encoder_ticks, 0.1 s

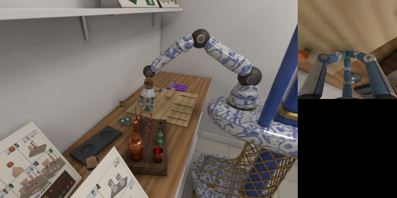R joints -18 51 11 81 -9 46 -89, 567 243 42, 4 5 -100, -50 87 3, 10, tips 0 -13 146, 11 6 146, -12 7 146. Torso joints 532. Base. Camera 44 969 616, 50 -71 -49, -82 -57 -1
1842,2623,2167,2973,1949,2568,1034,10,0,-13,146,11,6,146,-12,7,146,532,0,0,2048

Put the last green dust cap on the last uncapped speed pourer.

1835,2575,2175,2986,1953,2602,1045,0,0,-7,143,1,1,140,-3,2,141,532,0,0,2048
